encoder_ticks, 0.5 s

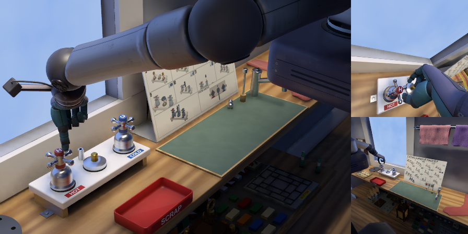R joints -87 95 -66 76 54 41 61, 500 365 159, 0 0 -100, 87 -48 0, 18, tips 15 23 124, 16 69 125, 6 43 74, -10 40 66, -21 39 59. Torso joints 871. Base. Camera -370 872 734, 64 -61 -47, -69 -73 1
1061,3130,1295,2908,2662,2515,2745,18,15,23,124,16,69,125,6,43,74,-10,40,66,-21,39,59,871,0,0,2048

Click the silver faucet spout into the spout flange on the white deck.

1060,3137,1290,2875,2650,2529,2762,19,15,23,125,16,71,126,6,43,74,-10,40,66,-21,39,60,871,0,0,2048
